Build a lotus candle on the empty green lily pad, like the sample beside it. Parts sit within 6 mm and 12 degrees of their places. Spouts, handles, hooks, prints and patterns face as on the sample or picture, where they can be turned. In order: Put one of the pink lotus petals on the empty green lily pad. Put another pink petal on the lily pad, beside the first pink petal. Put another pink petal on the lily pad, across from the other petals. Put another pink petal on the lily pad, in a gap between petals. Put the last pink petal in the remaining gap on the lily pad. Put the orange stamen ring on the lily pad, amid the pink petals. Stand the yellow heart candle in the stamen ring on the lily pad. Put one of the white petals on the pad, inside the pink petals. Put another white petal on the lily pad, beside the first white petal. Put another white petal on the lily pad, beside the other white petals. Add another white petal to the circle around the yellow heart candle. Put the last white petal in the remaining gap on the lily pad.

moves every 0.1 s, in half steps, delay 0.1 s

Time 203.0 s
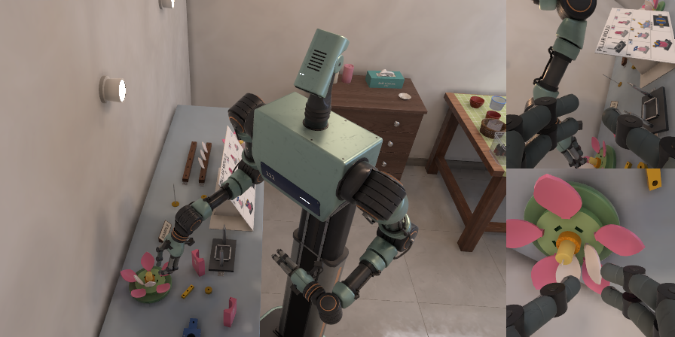C540 R438813483459589479564511424017t500482646i512517646m488517647e515749553 L539774466443508582543588521020t500519645i512482647m488482646e626739468

R523492539503456488500
R518492531502462489500
R510494521501474491500
R506496513502484494500
R503498507
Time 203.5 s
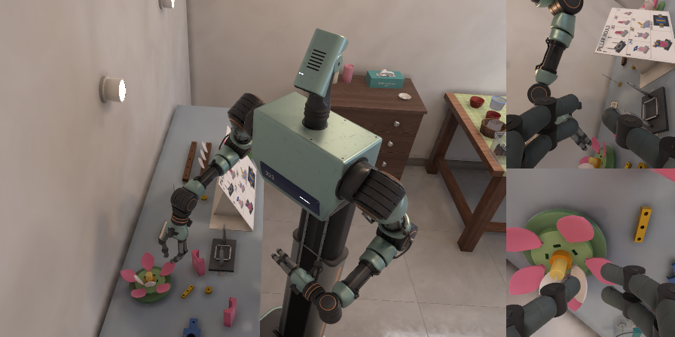C540 R443811493479593469589505454017t500482646i512517646m488517647e501738572 L539774466443508582543588521020t500519645i512482647m488482646e626739468

hold
hold
hold
B499499500
B496495499
B492490498
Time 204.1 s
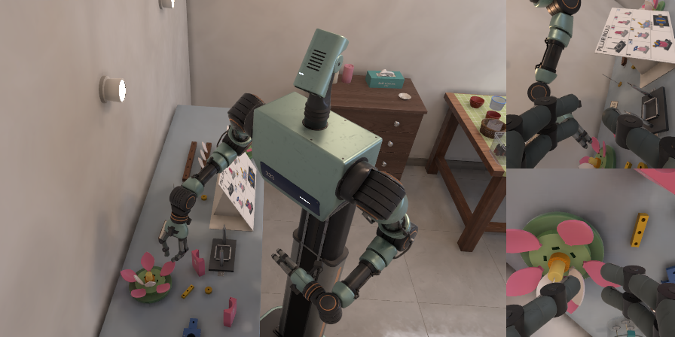C540 R444811494481593469590504456017t500482646i512517646m488517647e500737574 L539774466443508582543588521020t500519645i512482647m488482646e626739468

B487485496
B483480495
B479475494
B474470493
B470467492
